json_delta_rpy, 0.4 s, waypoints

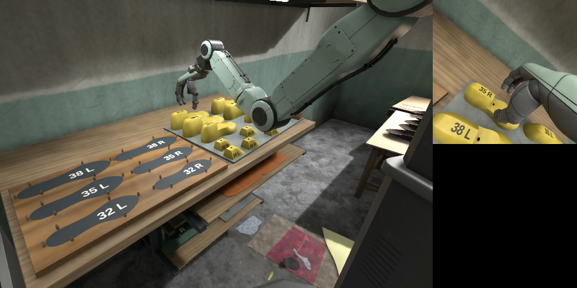R 713 258 106, 0 0 -100, 87 50 0, 58, tips 20 18 149, 31 95 150, 8 94 150, -13 48 80. Base. Camera -256 448 444, 83 -28 -48, -31 -95 2

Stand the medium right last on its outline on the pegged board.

{"arm": {"position": {"x": -1.0, "y": -0.5, "z": -66.8}, "rotation": {"roll": 0.0, "pitch": 0.1, "yaw": 0.0}, "thumb": {"thumb_x": 0.0, "thumb_y": 0.2, "thumb_z": 0.0}, "index": {"index_x": 0.0, "index_y": 0.1, "index_z": 0.0}, "middle": {"middle_x": 0.0, "middle_y": 0.2, "middle_z": 0.0}, "ring": {"ring_x": 0.0, "ring_y": 0.7, "ring_z": -0.5}}}
